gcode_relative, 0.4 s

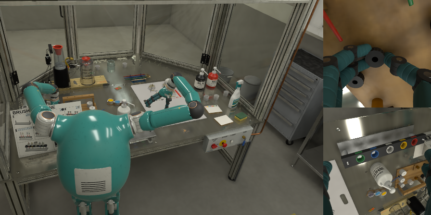R 243 -380 343, 4 41 -91, -20 90 39, 126, tips 0 -75 146, 12 74 147, -12 74 147. L 565 303 26, 0 -1 -100, 95 -30 0, 14, tips 0 15 144, 12 -16 146, -12 -16 146. Base. Camera -1117 -80 1334, 79 -19 -58, -16 -98 11

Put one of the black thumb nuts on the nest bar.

T2 G91 G1 X-6.8 Y-19.5 Z37.7 A0.0 B0.0 C0.0 S0.2
